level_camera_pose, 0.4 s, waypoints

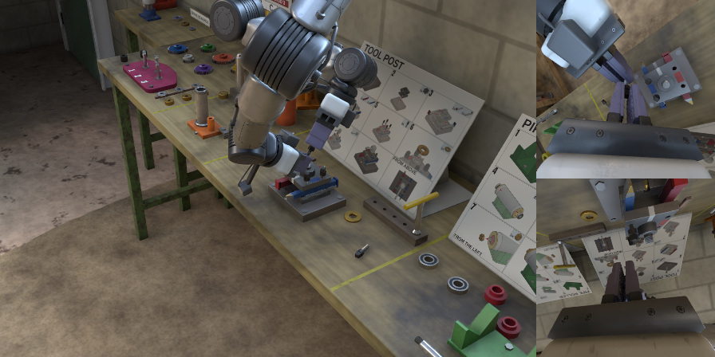R 66 667 1082, 65 57 50, -58 -6 81, 6. L 97 627 1101, -47 83 -30, 14 41 90, 9. Base. Camera 818, 0 55 84, 100 1 0
R517667520565557550442494581006 L524657525453583470514541590009 B500500500

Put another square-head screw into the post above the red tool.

R517667520565557550442494581024 L524657525453583469514541590000
